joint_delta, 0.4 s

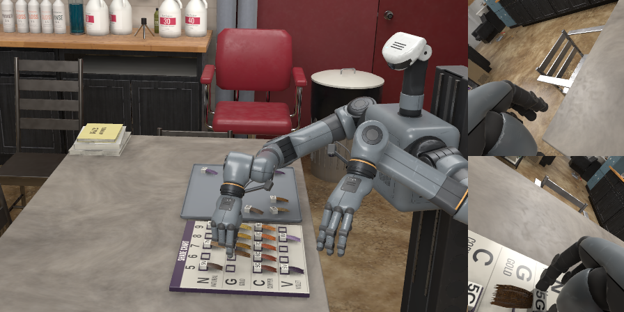R joints 64 18 -53 84 56 -65 12, 603 149 832, 1 3 -100, 53 85 3, 10, tips 16 29 123, 25 65 125, 6 45 63, -14 42 57. L joints -11 82 35 134 64 -104 72, 434 443 1003, 0 0 -100, -71 -70 0, 96, tips 17 13 122, 29 -106 123, 6 -107 125, -18 -107 121. Torso joints 508. Base. Camera 945 1599 1633, -22 -91 -34, -97 22 2

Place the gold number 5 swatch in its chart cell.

R501490495486493510499490t502510498i499489497m500500501r500500500 L500500500500500500500500 B500500500
